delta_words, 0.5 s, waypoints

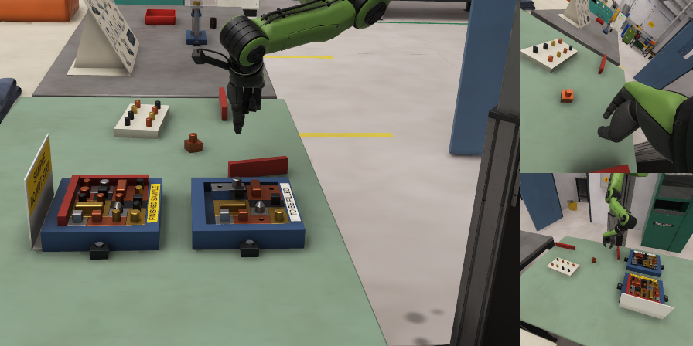R -23 473 1358, -2 100 2, 12 -2 99, 9, tips 15 30 124, 15 64 126, 7 43 74, -10 40 66. Base. Camera 558, 1 39 92, 100 -4 0

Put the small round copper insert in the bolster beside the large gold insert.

R left 66 up 1 away 45 tipnear 1 ccw 31 tipright 1 open 13t500491500i500509499m500500500r500500500
